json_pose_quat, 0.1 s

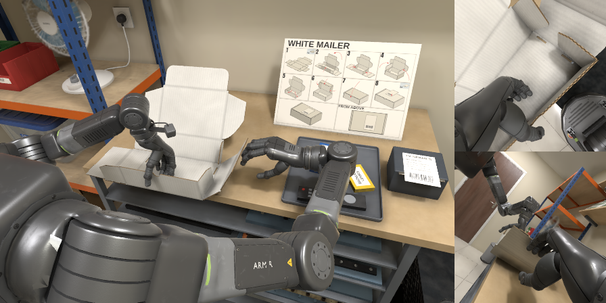R 479 -242 934, -4 74 -67, -4 67 74, 46, tips 15 16 124, 21 77 126, 4 77 125, -13 77 122, -28 79 110. L 415 23 885, -47 8 -88, -86 17 48, 68, tips 15 -5 124, 21 -86 125, 4 -89 125, -12 -90 122, -27 -90 109. Base. Camera -96 -415 1470, 72 31 -62, 34 -94 -7
{"right": {"position": [0.479, -0.242, 0.934], "rotation": [0.010, 0.027, -0.913, -0.406], "gripper": 0.046, "thumb": [0.015, 0.016, 0.124], "index": [0.021, 0.077, 0.126], "middle": [0.004, 0.077, 0.125], "ring": [-0.013, 0.077, 0.122], "little": [-0.028, 0.079, 0.110]}, "left": {"position": [0.415, 0.023, 0.885], "rotation": [0.161, 0.618, -0.747, -0.187], "gripper": 0.068, "thumb": [0.015, -0.005, 0.124], "index": [0.021, -0.086, 0.125], "middle": [0.004, -0.089, 0.125], "ring": [-0.012, -0.090, 0.122], "little": [-0.027, -0.090, 0.109]}, "base": [0.000, 0.000, 0.000]}

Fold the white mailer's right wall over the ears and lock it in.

{"right": {"position": [0.478, -0.208, 0.951], "rotation": [0.011, 0.027, -0.914, -0.404], "gripper": 0.045, "thumb": [0.015, 0.017, 0.124], "little": [-0.027, 0.079, 0.110]}, "left": {"position": [0.413, 0.025, 0.875], "rotation": [0.168, 0.618, -0.741, -0.200], "gripper": 0.085, "index": [0.021, -0.109, 0.122], "middle": [0.004, -0.101, 0.126]}}
